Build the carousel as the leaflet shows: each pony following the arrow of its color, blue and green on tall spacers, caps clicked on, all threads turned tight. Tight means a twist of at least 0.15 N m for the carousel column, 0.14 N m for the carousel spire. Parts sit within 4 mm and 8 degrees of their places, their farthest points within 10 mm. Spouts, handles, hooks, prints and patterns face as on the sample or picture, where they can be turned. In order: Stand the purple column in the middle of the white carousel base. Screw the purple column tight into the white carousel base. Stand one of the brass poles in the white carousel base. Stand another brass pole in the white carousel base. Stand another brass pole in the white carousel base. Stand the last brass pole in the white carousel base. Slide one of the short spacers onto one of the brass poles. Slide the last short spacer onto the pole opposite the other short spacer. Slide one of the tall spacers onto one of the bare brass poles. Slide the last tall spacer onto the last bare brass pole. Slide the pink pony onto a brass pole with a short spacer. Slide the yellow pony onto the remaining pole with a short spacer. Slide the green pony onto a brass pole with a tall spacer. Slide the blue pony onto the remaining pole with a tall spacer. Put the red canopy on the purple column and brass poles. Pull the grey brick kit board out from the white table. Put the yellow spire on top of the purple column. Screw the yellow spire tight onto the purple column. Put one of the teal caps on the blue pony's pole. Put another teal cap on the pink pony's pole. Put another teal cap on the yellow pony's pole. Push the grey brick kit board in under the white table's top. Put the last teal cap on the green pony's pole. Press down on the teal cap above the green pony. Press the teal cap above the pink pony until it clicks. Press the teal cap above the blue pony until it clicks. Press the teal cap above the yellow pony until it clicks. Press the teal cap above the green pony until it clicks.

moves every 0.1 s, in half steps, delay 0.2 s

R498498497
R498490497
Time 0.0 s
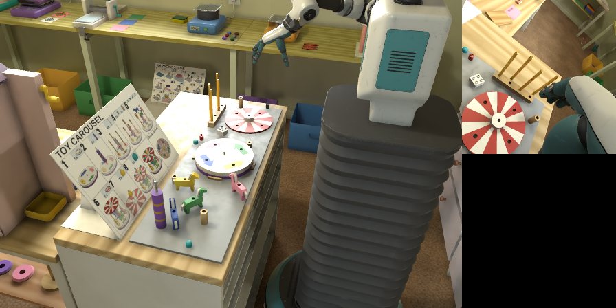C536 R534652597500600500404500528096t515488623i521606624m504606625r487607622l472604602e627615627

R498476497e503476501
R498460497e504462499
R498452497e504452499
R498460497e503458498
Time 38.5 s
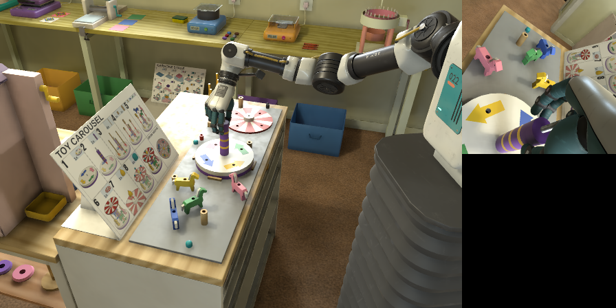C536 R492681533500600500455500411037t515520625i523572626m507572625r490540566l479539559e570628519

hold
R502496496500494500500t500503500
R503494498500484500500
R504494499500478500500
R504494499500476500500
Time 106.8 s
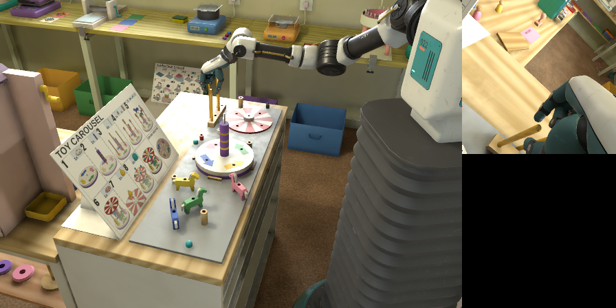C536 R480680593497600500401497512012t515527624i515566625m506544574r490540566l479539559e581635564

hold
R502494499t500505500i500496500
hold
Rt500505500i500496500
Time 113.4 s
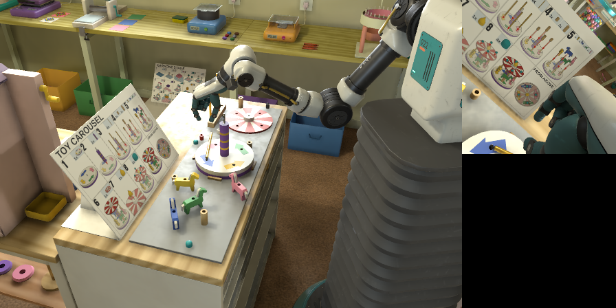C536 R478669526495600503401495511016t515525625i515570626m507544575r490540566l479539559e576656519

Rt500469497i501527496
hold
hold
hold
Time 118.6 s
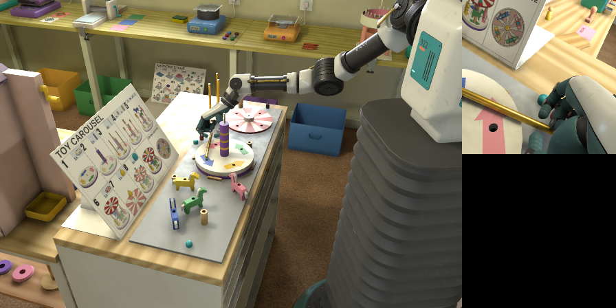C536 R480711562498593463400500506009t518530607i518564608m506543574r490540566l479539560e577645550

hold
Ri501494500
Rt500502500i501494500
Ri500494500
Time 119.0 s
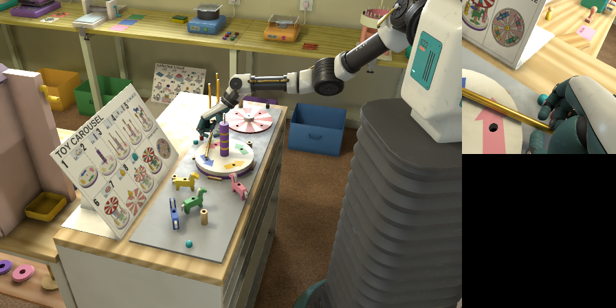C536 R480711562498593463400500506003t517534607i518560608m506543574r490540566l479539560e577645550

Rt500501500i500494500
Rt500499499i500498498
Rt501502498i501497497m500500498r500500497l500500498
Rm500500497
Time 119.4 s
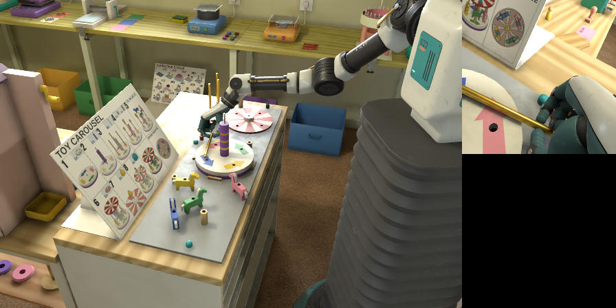C536 R480711562498593463400500506000t517534607i518555609m506543574r490540566l479539560e577645550

Rt501505498i501496498m500500497r500500497l501500497
Rm500500497r500500497
Rm500500497r500500497l501500498
Rm500500497r500500497l500500498
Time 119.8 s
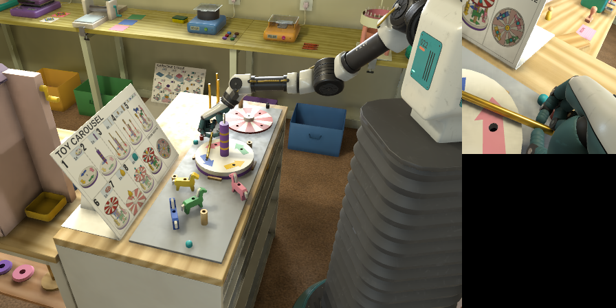C536 R480711562498593463400500506000t518535606i519555608m506543571r490540563l479539557e577645550

Ri500495498m500500497r500500497l500500498
R501488497t500505498m500500497l500500498
R501480497t500506498i501494498m500500497r500501497l500501498
R503472498507500500500m500500497l500501498
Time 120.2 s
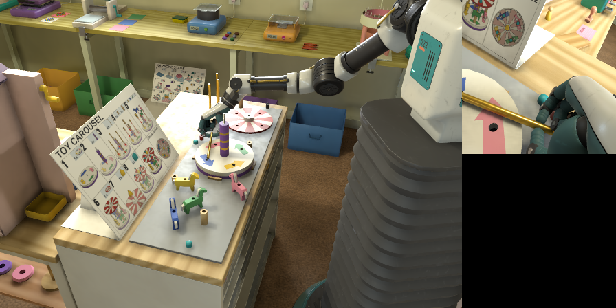C536 R480711562498593463400500506000t518535606i519555608m506544567r490540560l479539555e577645550

R505468497513500498500m500501498l500501498
R503462493523500499500
R502456492531500499500i501494496m500501499r499501499l500501499
R501450487535500498500
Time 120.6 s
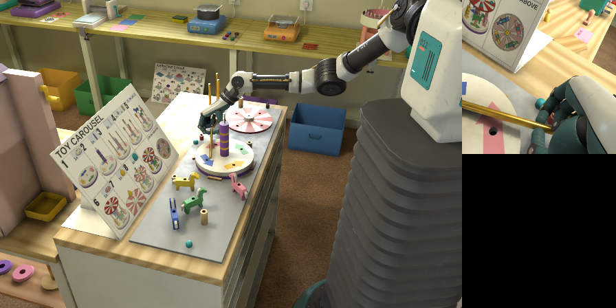C536 R480706562498595469400500506000t517535606i519555609m506544564r491541557l479541552e581647550

R501446487537500497500
R499442484539500498500t501505498r500501499
R499442481539500498500
R500444478539500498500
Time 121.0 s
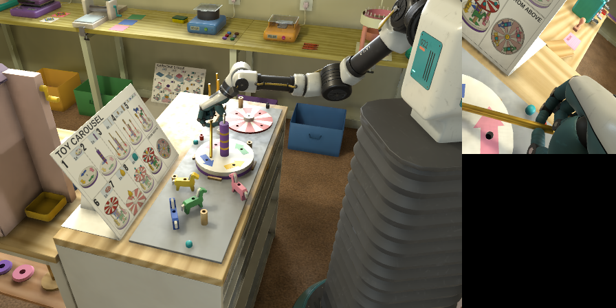C536 R480696561500600494400500506000t517535606i519554608m506545563r490542557l478541551e583650546

R500446478539500498500
R500446476539500498500
R499448474537500497500
R500454471538500496500
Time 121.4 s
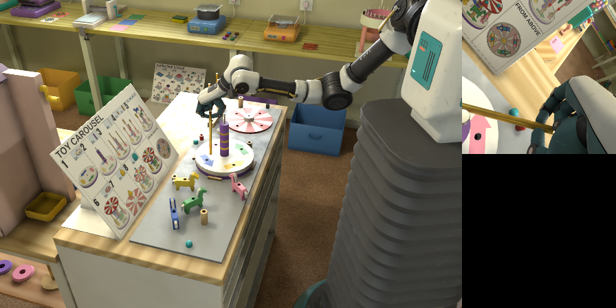C536 R480685558501597522400500507000t517535606i519554608m506545563r490542556l478541551e580654536

R499458469539500498500
R500462468539500498500
R500462468539500498500
R500468468539500498500
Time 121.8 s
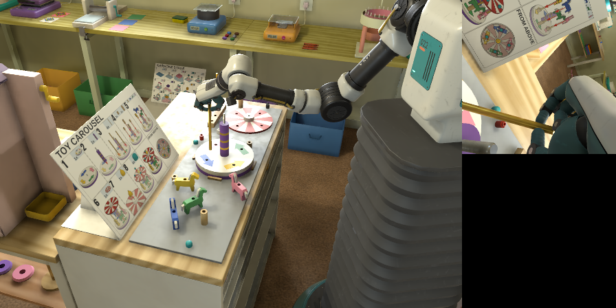C536 R479676553503588548400500507000t517535606i519554608m506545563r490542556l478541551e577656522

R500474468539500498500
R500478471537500497500
R499480474535500498500
R500484478528500498500
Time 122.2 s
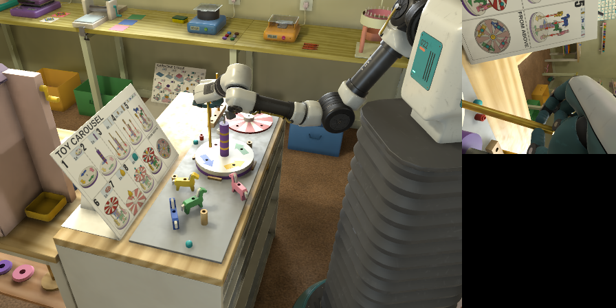C536 R479670547505571570400500506000t517535606i519554608m506545563r490542556l478541551e576657509

R502490484519500499500
R503492491510500501500
hold
hold
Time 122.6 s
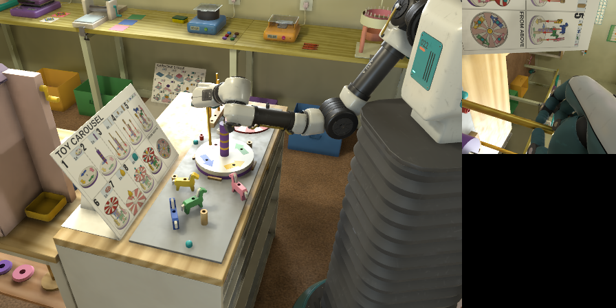C536 R479667544505558581400500507000t517535606i519554608m506545563r490542556l478541551e576657504

hold
R501500490503506501500
R499502481507514500500
R499502469510522501500
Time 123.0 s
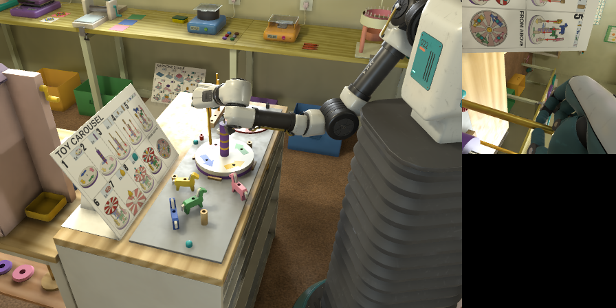C536 R479667544505557582400500507000t517535606i519554608m506545563r490542556l478541551e576656503

R499502462513526501500
R498506458513530501500
R499506460513530501500
R498504461514530503500
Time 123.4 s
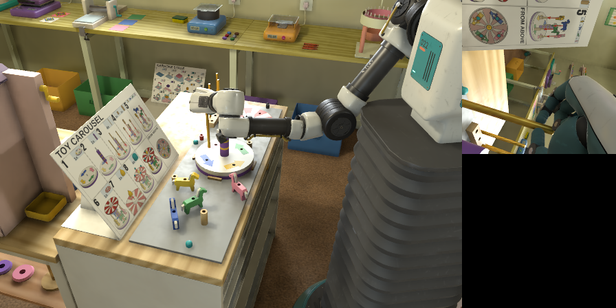C536 R479668538519551584403498523000t517535606i519554608m506545563r490542556l478541551e570652496

R500506464513528501500
R499516474510520501500
R502524484506510501500
R503518493
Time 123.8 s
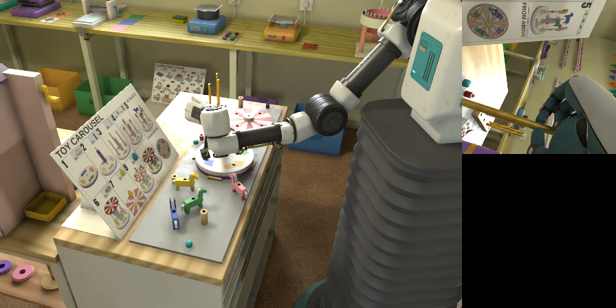C536 R478670530536543583410494542000t517535606i519554608m506545563r490542556l478541551e560643491

R503504498498502501500
hold
hold
hold
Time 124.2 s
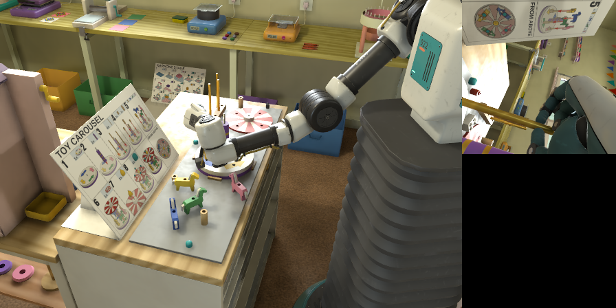C536 R479673529538542582411493545000t517535606i519554608m506545563r490542556l478541551e559642491

R503498501
R504500502
R507500503
R507500503
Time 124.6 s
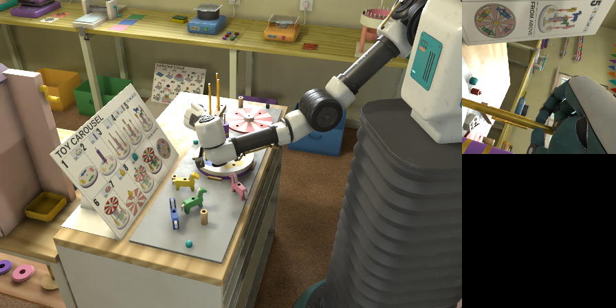C536 R479674529538543582411493545000t517535606i519554608m506545563r490542556l478541551e559642491

hold
hold
hold
R502496499
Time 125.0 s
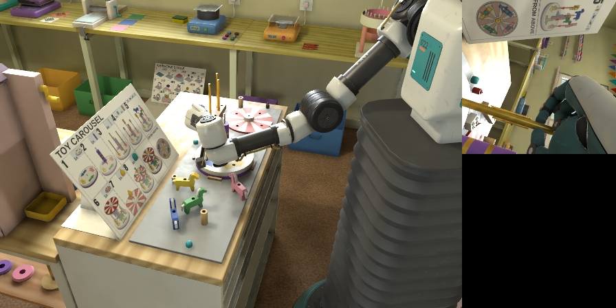C536 R479674530538543582411493545000t517535606i519554608m506545563r490542556l478541551e560643492

R503498501
R503500501
R502500499
R502502499
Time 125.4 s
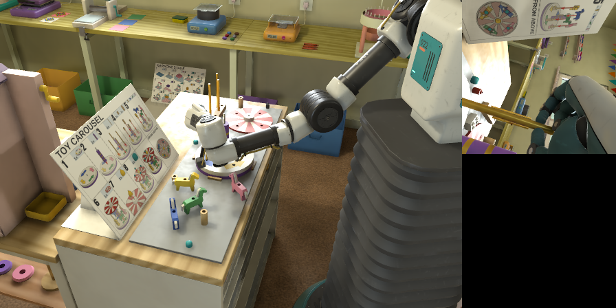C536 R479675530538543582411493545000t517535606i519554608m506545563r490542556l478541551e560643492

R502502499
R502504499
R502502499
hold
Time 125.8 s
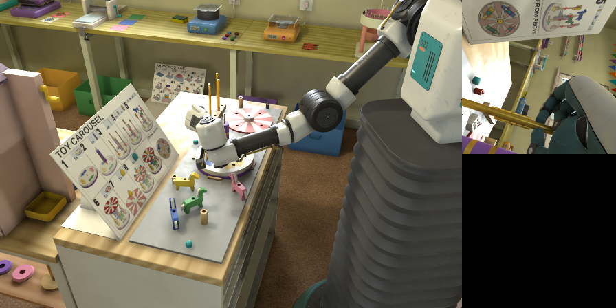C536 R479676530538543582411493545000t517535606i519554608m506545563r490542556l478541551e559643492

R503498498
hold
hold
R501502494503500498500
R500506493506500498500
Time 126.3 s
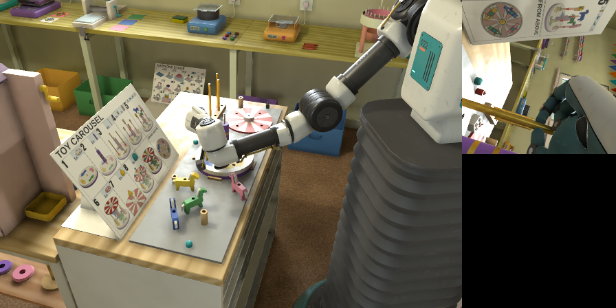C536 R479677530538543582411493545000t517535606i519554608m506545563r490542556l478541551e559643492

R499508491506500498500
R502508492503500498500
R501504494
hold
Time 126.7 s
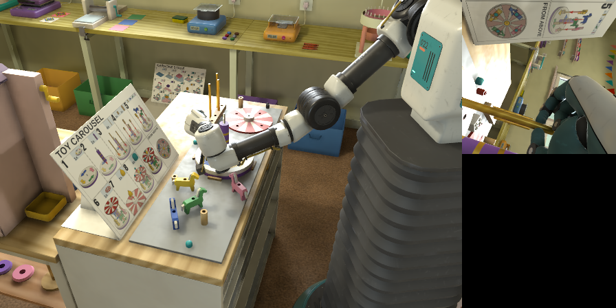C536 R479679529539539583411493545000t517535606i519554608m506545563r490542556l478541551e557640491

hold
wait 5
R502498499t501502499i501497498
Rt501500500i500499500
Rt500498500i500502500
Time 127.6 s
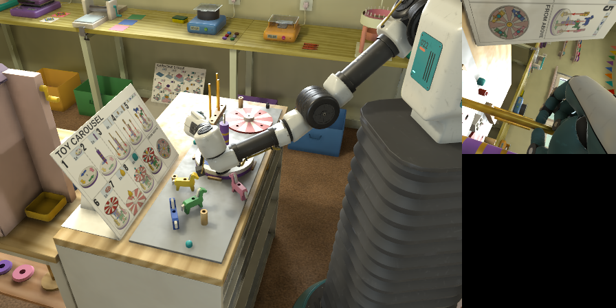C536 R479679529539539583411494545000t517535606i519554608m506545563r490542556l478541551e557640491

R503498498t500496500i499504500
Rt500491501i499511499m500499503r500499502l500499502
R503496498503500501500t500491502i499511499m500499506r500497503l500499504
Rt500498500i499507499r500498506l500499503
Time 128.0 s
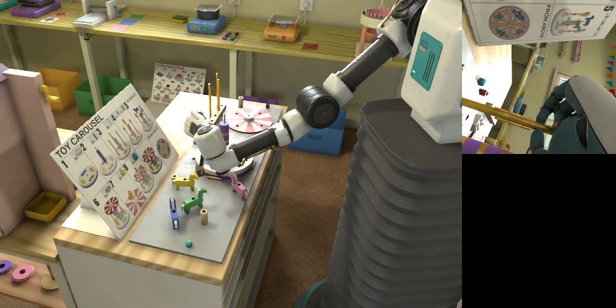C536 R479680529539539583411494545007t517530606i518560608m506545564r490542556l478541552e557640491

Ri499501500m500500506r500499504l501498503
R502486499i500499500m500500505r500500503l501498503
R502470499m500500504r500500502l501499503
R503460498m500500503r500500502
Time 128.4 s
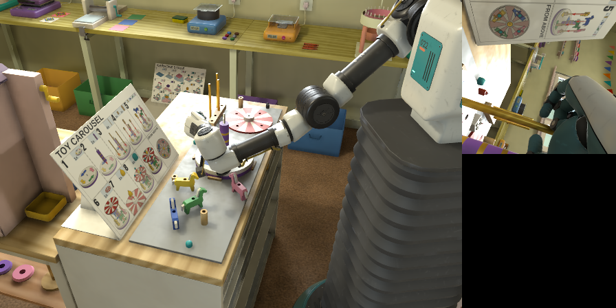C536 R479679529539538584411493545012t517528606i517566608m506544571r490540562l479539556e557640491

R503460498r500500502l500500502
R503468498500500500500r500500502
R502482499r500500502
hold
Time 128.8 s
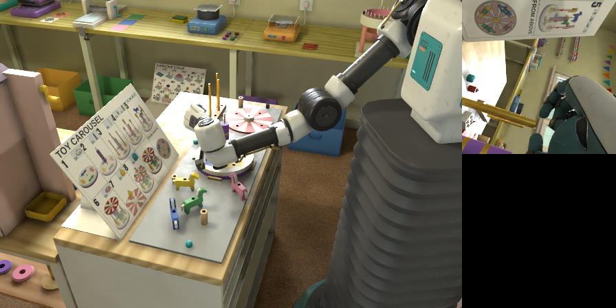C536 R479672529539538584411493545011t517528606i517566608m506543574r490540564l479539559e559642491

hold
hold
hold
hold
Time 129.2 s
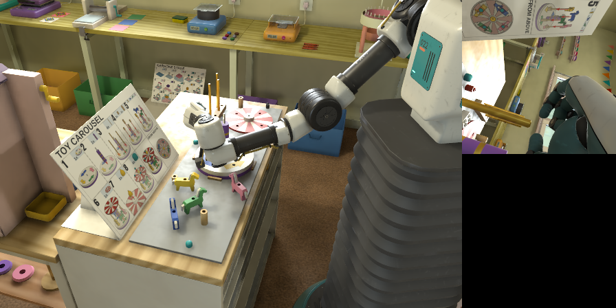C536 R479671529539538584411493545011t517528606i517566608m506543574r490540566l478539559e559642491

hold
hold
hold
hold
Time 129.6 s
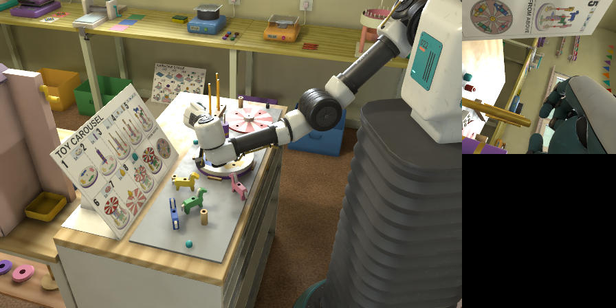C536 R479671529539538584411493545011t517528606i517566608m506543574r490540566l478539559e559642491

Rt501499501i500501502
Rt501494508i498508510
Rt501481517i497522517
Rt499468516i498530514
